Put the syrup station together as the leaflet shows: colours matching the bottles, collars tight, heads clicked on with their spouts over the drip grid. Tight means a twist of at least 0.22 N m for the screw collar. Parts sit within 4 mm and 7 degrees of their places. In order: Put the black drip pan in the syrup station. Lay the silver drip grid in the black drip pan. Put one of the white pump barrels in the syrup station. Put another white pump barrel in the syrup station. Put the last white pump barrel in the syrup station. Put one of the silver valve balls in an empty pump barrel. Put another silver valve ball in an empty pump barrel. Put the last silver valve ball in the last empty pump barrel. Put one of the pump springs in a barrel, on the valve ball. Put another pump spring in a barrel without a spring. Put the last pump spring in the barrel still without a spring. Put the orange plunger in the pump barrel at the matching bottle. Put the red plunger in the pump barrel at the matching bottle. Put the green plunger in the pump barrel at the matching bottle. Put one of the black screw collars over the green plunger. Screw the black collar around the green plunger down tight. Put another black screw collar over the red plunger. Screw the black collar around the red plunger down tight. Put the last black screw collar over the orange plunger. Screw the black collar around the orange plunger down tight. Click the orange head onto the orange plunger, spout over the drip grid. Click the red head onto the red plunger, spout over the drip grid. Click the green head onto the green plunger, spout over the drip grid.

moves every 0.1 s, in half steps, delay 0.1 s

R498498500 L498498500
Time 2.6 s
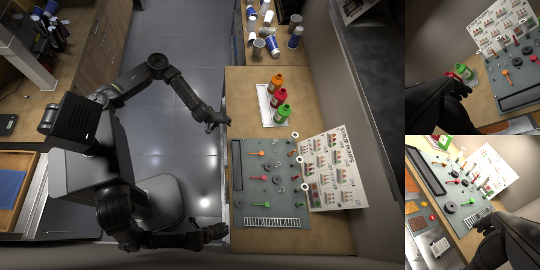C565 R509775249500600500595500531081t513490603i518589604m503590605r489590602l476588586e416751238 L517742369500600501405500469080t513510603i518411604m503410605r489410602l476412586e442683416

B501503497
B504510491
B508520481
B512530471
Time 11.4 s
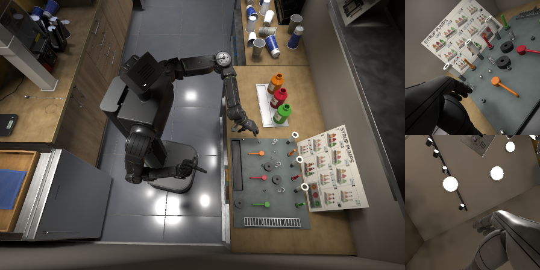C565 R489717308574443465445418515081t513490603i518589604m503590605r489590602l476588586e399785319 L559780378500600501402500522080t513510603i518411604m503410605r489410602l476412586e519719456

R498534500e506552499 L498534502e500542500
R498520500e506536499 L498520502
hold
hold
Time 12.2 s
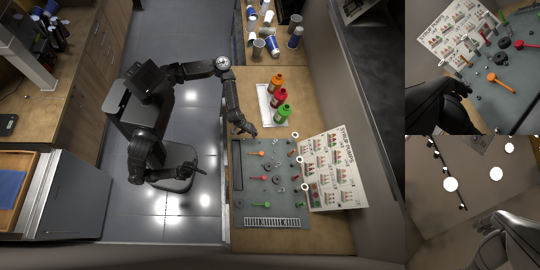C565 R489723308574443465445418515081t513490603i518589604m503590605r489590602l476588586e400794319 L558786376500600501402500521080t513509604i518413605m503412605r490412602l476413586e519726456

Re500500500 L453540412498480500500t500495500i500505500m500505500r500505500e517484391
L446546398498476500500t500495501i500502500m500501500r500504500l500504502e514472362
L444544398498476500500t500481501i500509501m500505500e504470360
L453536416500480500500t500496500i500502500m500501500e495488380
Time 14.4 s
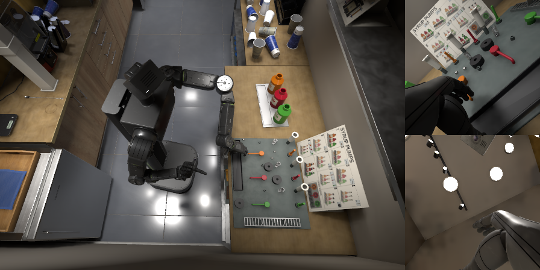C565 R489723308574443465445418515081t513490603i518589604m503590605r489590602l476588586e400794319 L545798351500600500400500501070t513502605i518419605m503419605r490418602l476418589e522725422

L500554502
L498540502
L498526502e496512489
L498512502
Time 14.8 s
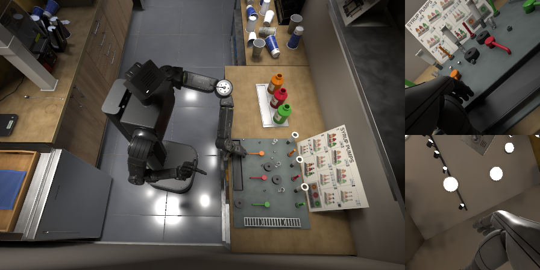C565 R489723308574443465445418515081t513490603i518589604m503590605r489590602l476588586e400794319 L546808351500600500400500500070t513502605i518419605m503419605r490418602l476418589e521731421

hold
hold
hold
Lt500496500i500506500m500505500r500505500l500502501
hold
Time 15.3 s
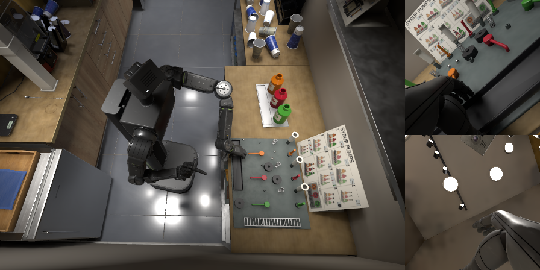C565 R489723308574443465445418515081t513490603i518589604m503590605r489590602l476588586e400794319 L546809351500600500400500500070t513502605i518419605m503419605r490418602l476418589e520731420

Lt500496500i500506500m500505500r500505500l500503501
Lt500496500i500506500m500505500r500505500l501504502
Lt500496500i500506500m500505500r500505500
Lt500496500i500506500m500505500r500505500l500507501
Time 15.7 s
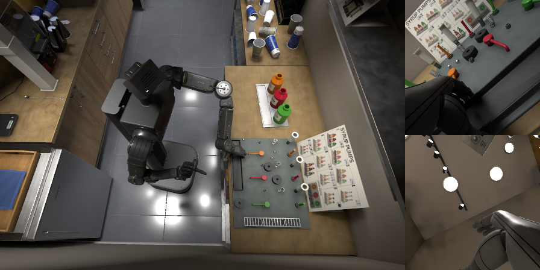C565 R489723308574443465445418515081t513490603i518589604m503590605r489590602l476588586e400794319 L546809351500600500400500500057t513497605i518427605m503426605r490426602l477423591e520731420

Lt500496500i500499500m500505500r500505500l500507501
Lt500501500m500505500r500505500l500506500
Lt500496500i500503500m500501500r500506500l500505500
Lt500484499i500509499m500503499r500501500l500503500
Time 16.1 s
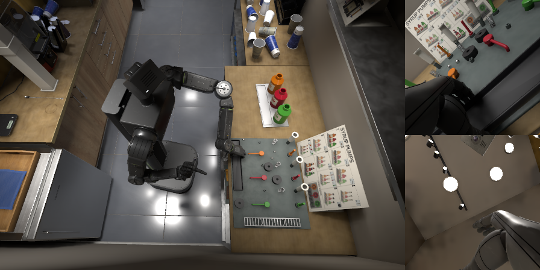C565 R489723308574443465445418515081t513490603i518589604m503590605r489590602l476588586e400794319 L546809351500600500400500500054t513496605i518428605m503430605r490430602l477430592e520731420

Lt501472497i500514499m500505499r500502500
Lt501470496i500514499m500506499r500503500
L500494502t502471495i499515498m500508499l500501500
L500488502i499516498l500502500
L500474502
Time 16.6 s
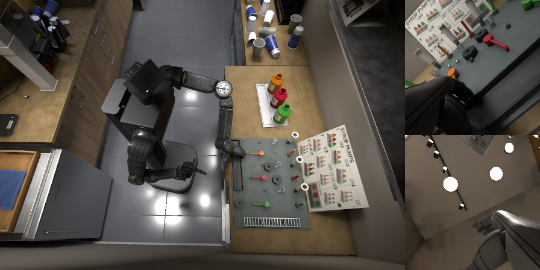C565 R489723308574443465445418515081t513490603i518589604m503590605r489590602l476588586e400794319 L546809351500600500400500501050t513493605i517430605m503430605r489430602l477433592e521731420

L498460502t501472495
L498452502
L498452500
L498464502
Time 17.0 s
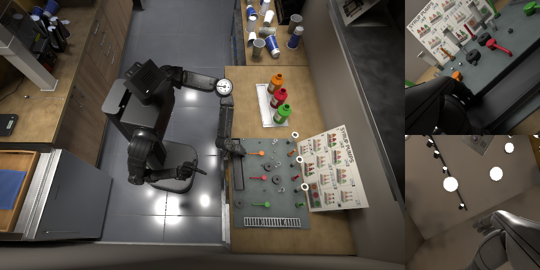C565 R489723308574443465445418515081t513490603i518589604m503590605r489590602l476588586e400794319 L546804351500600500400500500050t514493605i517430605m503430605r489430602l477435592e521728421

L498478500
L500490502
L500496502
hold
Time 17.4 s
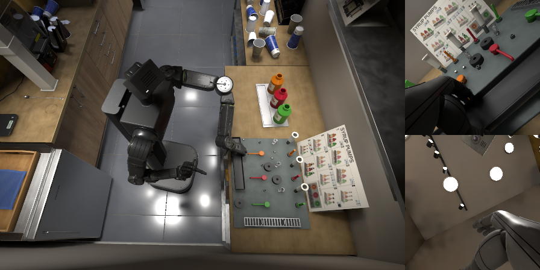C565 R489723308574443465445418515081t513490603i518589604m503590605r489590602l476588586e400794319 L546799351500600500400500501050t514493605i517430605m503430605r489430602l477435592e521726422

hold
L506494520t499472495r501504499
L518490541e507486536
Re502500500 L533484573500500498500e508464557
L545480596e506452575
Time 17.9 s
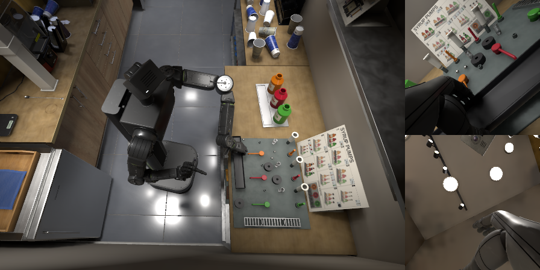C565 R489723308574443465445418515081t513490603i518589604m503590605r489590602l476588586e400794319 L547799354500600500400500500050t513493605i517430605m503430605r490430602l477435592e522725424

L551474613498500498500e502448593
L551476622498498498500e497472610
L551474624e490482612
L551476626501498496500e482484611
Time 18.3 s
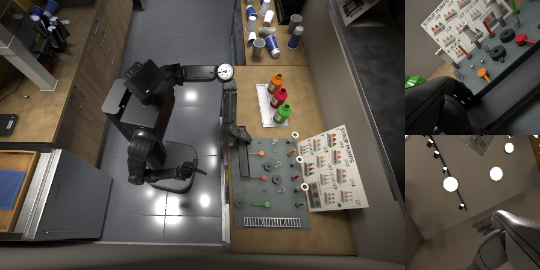C565 R489723308574443465445418515081t513490603i518589604m503590605r489590602l476588586e400794319 L555795371502600500400502500050t513493605i517430605m503430605r490430602l477435592e522717439

Re502502500 L551476626
L551476626501500496500
L549476625
L546482627501500496500
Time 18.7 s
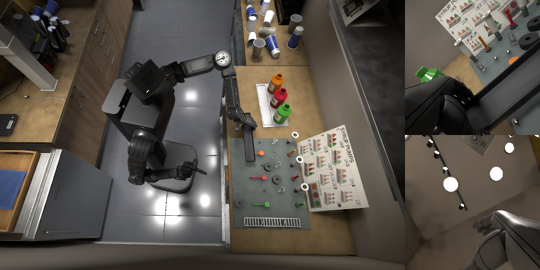C565 R489723308574443465445418515081t513490603i518589604m503590605r489590602l476588586e400794319 L564791393504600500400504500050t513493605i517430605m503430605r490430602l477435592e518714458

L549486625501498496500
L553490624501498496500
L555498622501498496500
L558506621
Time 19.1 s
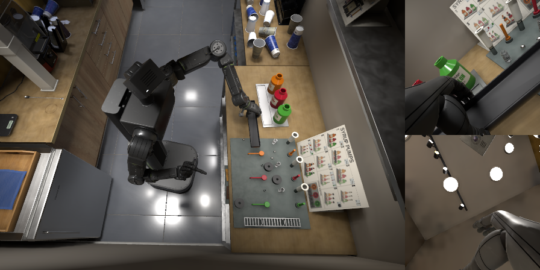C565 R489723308574443465445418515081t513490603i518589604m503590605r489590602l476588586e400794319 L573789415505600500400505499050t513493605i517430605m503430605r490430602l477435592e511714474

L560514619501498496500e472528543
L563522618501498496500
L565528614
L566536610501498496500
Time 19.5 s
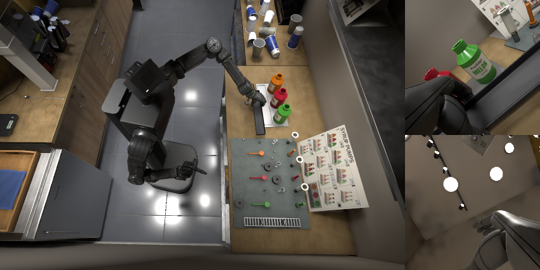C565 R489723308574443465445418515081t513490603i518589604m503590605r489590602l476588586e400794319 L584791436507600500400507499050t513493605i517430605m503430605r490430602l477435592e506718482

L566542602
L564546594501500494500
L553538575
L539528556
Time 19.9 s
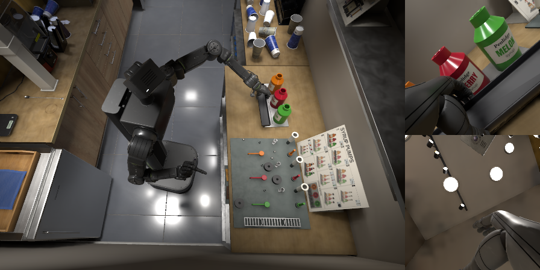C565 R489723308574443465445418515081t513490603i518589604m503590605r489590602l476588586e400794319 L596800456508600500400508499050t513493605i517430605m503430605r490430602l477435592e507724480

L522514529501498496500
hold
hold
hold
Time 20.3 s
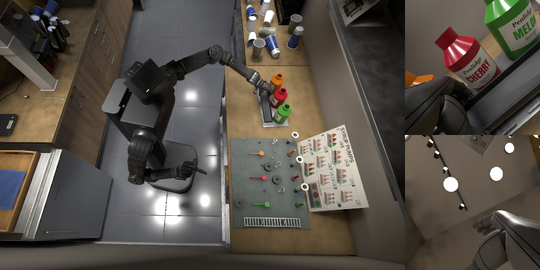C565 R489723308574443465445418515081t513490603i518589604m503590605r489590602l476588586e400794319 L601803462510600501400510498050t513493605i517430605m503430605r490430602l477435592e508727479

Li501517498r500504500l499500500
hold
hold
L497498497
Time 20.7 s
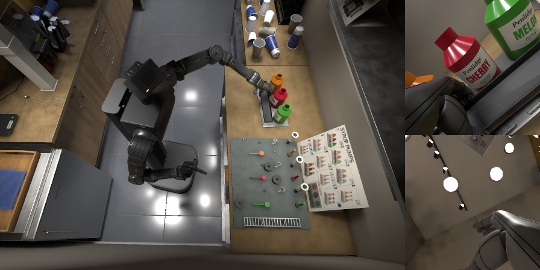C565 R489723308574443465445418515081t513490603i518589604m503590605r489590602l476588586e400794319 L601803462510600501401510498050t513493605i518431605m503430605r490430602l477435592e509727478

L495498495
hold
hold
L497496497
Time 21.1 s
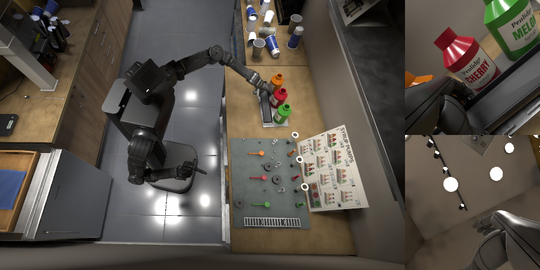C565 R489723308574443465445418515081t513490603i518589604m503590605r489590602l476588586e400794319 L601803461510600501401510498050t512493605i518431606m503430605r490430602l476435592e509727479

hold
hold
L498502498496498501500
L498506498494496501500
L498512498
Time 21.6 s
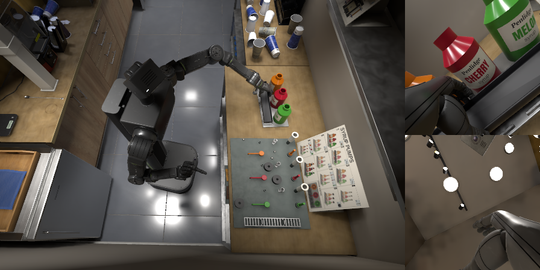C565 R489723308574443465445418515081t513490603i518589604m503590605r489590602l476588586e400794319 L601803461510600500400510497050t512493605i518431606m503430605r490430602l476434592e509727478

L497514497
L495512493
L496508489498500500500t502472495i499516497m501509498l501500500
L496506491496500499500
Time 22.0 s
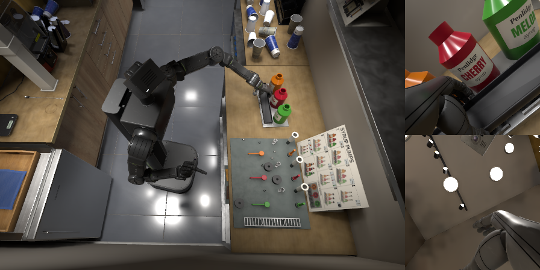C565 R489723308574443465445418515081t513490603i518589604m503590605r489590602l476588586e400794319 L600806460510600499401509496050t512493605i518431605m503430605r490430602l476434592e509728478

L497508495494500501500
L492506498
L490504498497500505500
L492502500497500512500
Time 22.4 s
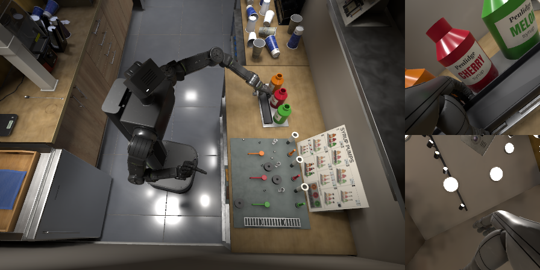C565 R489723308574443465445418515081t513490603i518589604m503590605r489590602l476588586e400794319 L600808460509599496400509496050t512493605i518431605m504430605r490430602l477434592e509730477

L498502500498500518500
L500504500500500518500
L500502498499500514500
hold
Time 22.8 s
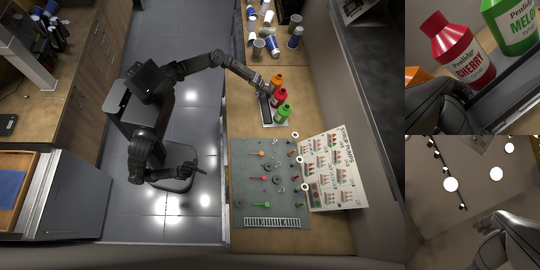C565 R489723308574443465445418515081t513490603i518589604m503590605r489590602l476588586e400794319 L600808460500600495400500496050t513493605i518430605m504430605r490429602l477434592e510730475

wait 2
L496500499
hold
Lt502479497i499513499m500507499r500503500
L496498499t501493500i500504500m500502500r500501500
Lt500501500i500499500m500499500r500499500l500499500
L496496499t500501500i500499500r500499500l500498500
Lt500501500i500498500m500498500r500498500
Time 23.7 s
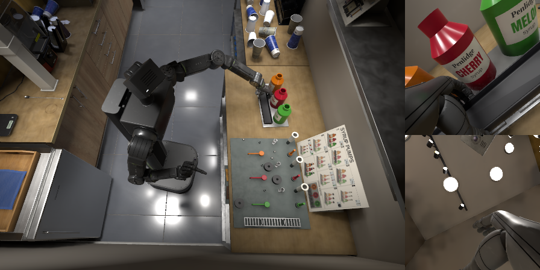C565 R489723308574443465445418515081t513490603i518589604m503590605r489590602l476588586e400794319 L600808460498600495400498496053t513494605i518429605m504429605r490429602l477434592e511731474

Lt500502500i500498500m500498500r500497500l500498500
Lt500505500i500495500m500494500r500494500l500493500
Li500495500m500494500l500491499
L498494500t500502500m500497500r500497500
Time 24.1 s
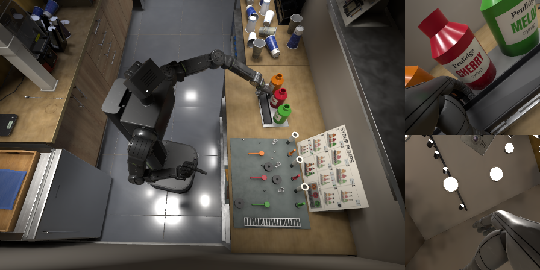C565 R489723308574443465445418515081t513490603i518589604m503590605r489590602l476588586e400794319 L600808460498600494400497496058t513497605i518426605m504426605r490425602l477430592e511731474

L498480500i500499500
L494462499
L478442497l500499500
L460430495
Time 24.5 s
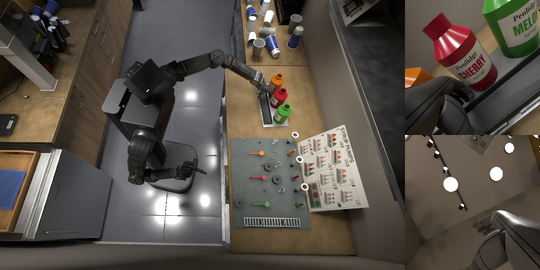C565 R489723308574443465445418515081t513490603i518589604m503590605r489590602l476588586e400794319 L600806460498600494400497496064t513499605i518423605m504423605r490422602l477424591e511730475

L450438495l500499500
L450458495l500499500
L466478497
L482490498l500499500
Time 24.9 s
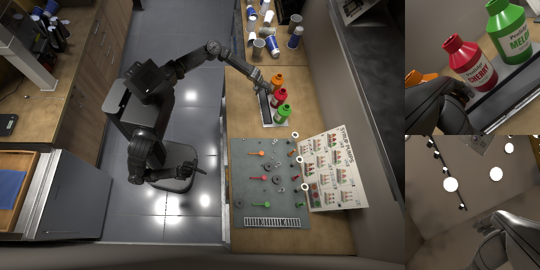C565 R489723308574443465445418515081t513490603i518589604m503590605r489590602l476588586e400794319 L593796460498600495400498495064t513499605i518423605m504423605r490422602l477422591e505722484

hold
hold
hold
hold
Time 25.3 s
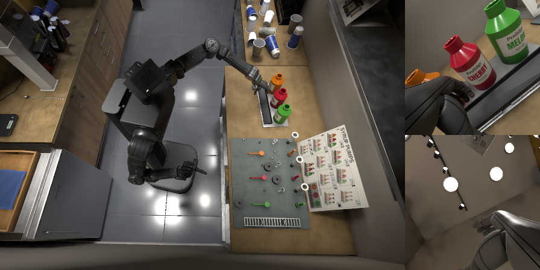C565 R489723308574443465445418515081t513490603i518589604m503590605r489590602l476588586e400794319 L591795460498600494400497496064t513499605i518423605m504423605r490422602l477421590e504721485

hold
L498498500
hold
L498498500
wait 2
Li500499500
Lt500502500i500496500m500498500r500506499l500501500
Lt500507500i501492500m500494501r500527492l502516503
Lt500510499i502493500m501490501r501542472l505538493
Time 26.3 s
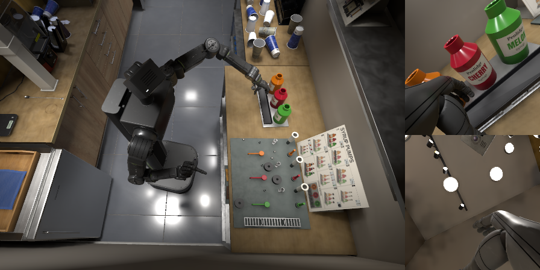C565 R489723308574443465445418515081t513490603i518589604m503590605r489590602l476588586e400794319 L591795460498600494400497496067t513500605i518420605m504422605r490426602l477423591e504721485

Lt500509498i502493499m501490500r502535459l506545472
Lr502517466l503527460
Lr501503483l501508468
Lt500501500l499498486
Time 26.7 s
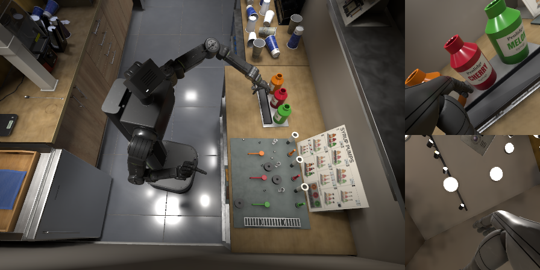C565 R489723308574443465445418515081t513490603i518589604m503590605r489590602l476588586e400794319 L591795460498600494400497496080t513510603i520412605m505411605r491467561l482469559e504721485

Lr500500496l500499495
hold
hold
L497484505502496498500t500495501i500507501m500505500
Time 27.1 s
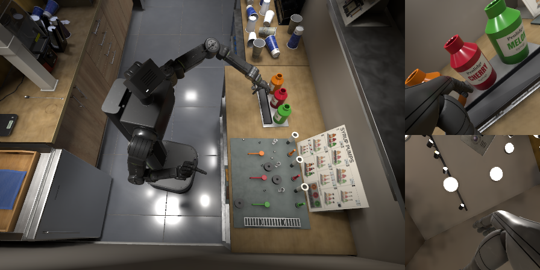C565 R489723308574443465445418515081t513490603i518589604m503590605r489590602l476588586e400794319 L591795460498600494400497496080t513511603i520411604m505411605r492467556l482467550e504721485

L495466513504488499500t500490501i500513501m500511500
L495442525505478497500t500489501i500513500m500512500e489470512
L492422535507470495500t500487500i500511500m501512500
L493408543510464494500t500488500i500511500m501512500
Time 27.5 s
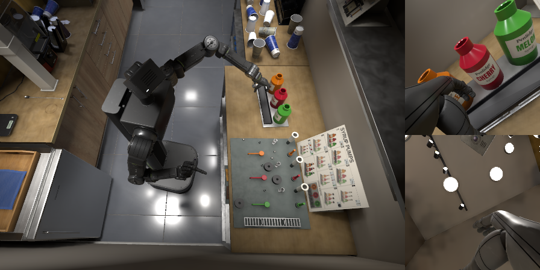C565 R489723308574443465445418515081t513490603i518589604m503590605r489590602l476588586e400794319 L591789463499600496401499487064t513500604i520425605m505422605r492467556l482467550e502719487

L492402545510460494500t500488500i500512500m500512500
L493402543510460494500t500487500i500512500m500512500
L493408541509464496500t500489500i500510500m500512500
L495424534509470498500t500490500i500505500m500505500
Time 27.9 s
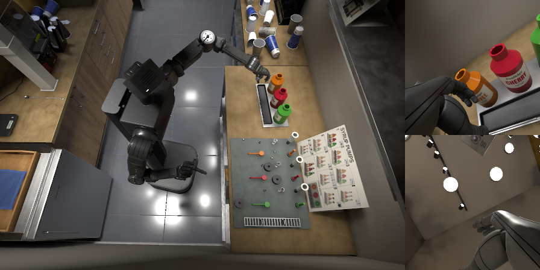C565 R489723308574443465445418515081t513490603i518589604m503590605r489590602l476588586e400794319 L590773471503600502406504465035t513485605i520439605m505437605r492467556l482467550e498713490

L495444523507478497500t500497500i500503500m500505500
L495468513t500497500
Lt500498499i500503499m500503499r500500499
L498494502t501489497i499507498m500506498r500500498l500500498
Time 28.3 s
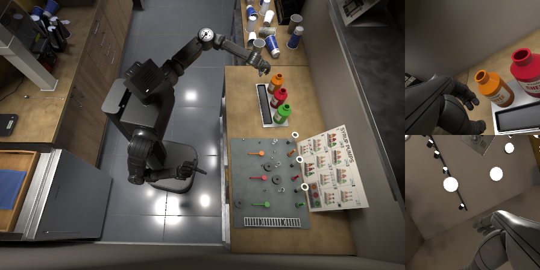C565 R489723308574443465445418515081t513490603i518589604m503590605r489590602l476588586e400794319 L590764475504600506411506454023t513479605i520443605m505443605r492467556l482467550e497711491

Lt500498500i500501500m500501500r500500499l501500500
Lt501493499i500503500m500503500r500499499l500500499
Lt499505501i500496501m500497501r500500501l500500501
Lr500500501 B500499496
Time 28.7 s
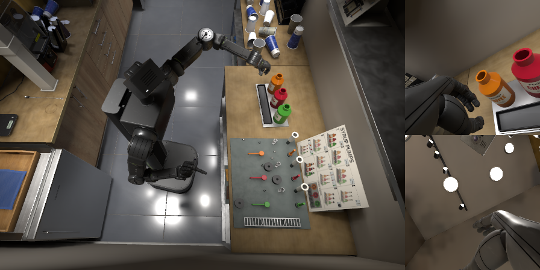C565 R489723308574443465445418515081t513490603i518589604m503590605r489590602l476588586e400794319 L590764475504600506411506454013t513473603i520447605m505446605r492466555l482467549e497711491

B500498488
Lt500502501 B500497479
B500496470
B500495461
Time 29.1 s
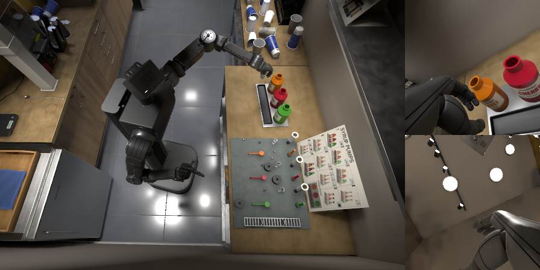C565 R486723305573443462445418517081t513490603i518589604m503590605r489590602l476588586e398794319 L593764467504600506409506458021t512478604i519444605m505443605r492466556l482467550e500711488

B500494453
B501493446
B501492439
B500491433
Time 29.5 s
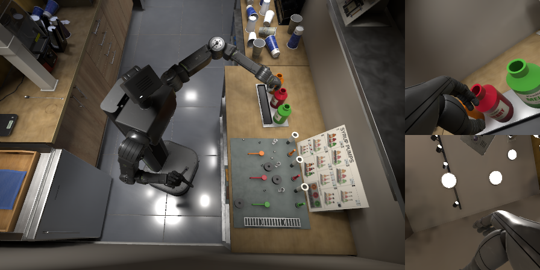C565 R473723293567443452448418525081t513490603i518589604m503590605r489590602l476588586e388794319 L602764439505600505404506471021t513478605i519444605m505443605r492466556l482467550e512711474

B500490427
B500489422
B500489419
B500489416
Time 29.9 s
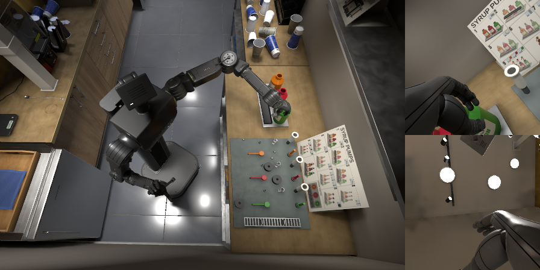C565 R451723279555443439455418535081t513490603i518589604m503590605r489590602l476588586e374794323 L608764394506600504400506492021t513478605i519444605m505443605r492466556l482467550e527711449

B500489414
B500488414
B500488414
B500488415
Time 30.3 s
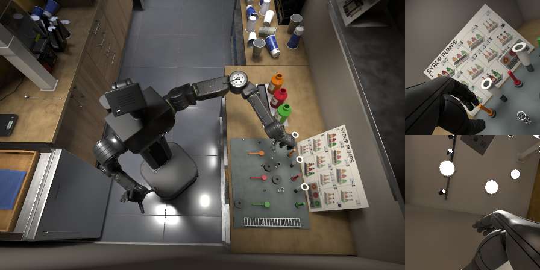C565 R422723270538443427465418545081t513490603i518589604m503590605r489590602l476588586e358794331 L603764343507600502402506517021t513478605i519444605m505443605r492466556l482467550e537711416

B500489417
B500489420
B500490423
B500490428
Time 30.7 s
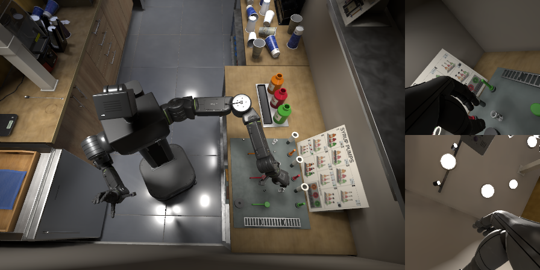C565 R393723267520443420477418552081t513490603i518589604m503590605r489590602l476588586e345794342 L586764296507600501408506540021t513478605i519444605m505443605r492466556l482467550e539711382

B500491434
B500492441
B500493448
B501494456
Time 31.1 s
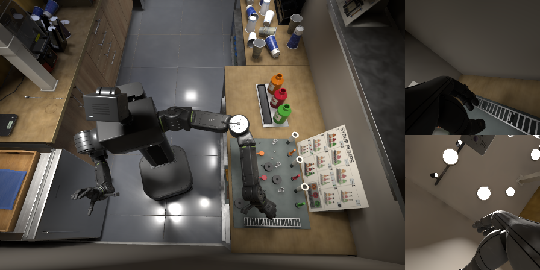C565 R370723270505443418487418556081t513490603i518589604m503590605r489590602l476588586e337794353 L565764263507600499417506556021t513478605i519444605m505443605r492466556l482467550e535711354

B501495464
B500496472
B500497481
B500499490
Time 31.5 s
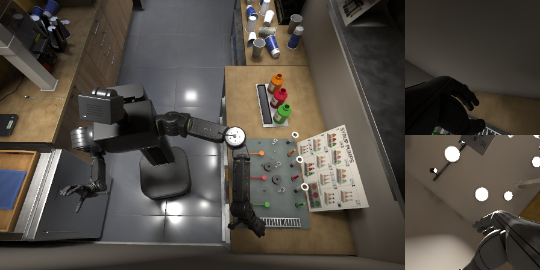C565 R358723273497443418492418557081t513490603i518589604m503590605r489590602l476588586e333794360 L551764247507600499423506564021t513478605i519444605m505443605r492466556l482467550e530711339

hold
hold
hold
hold
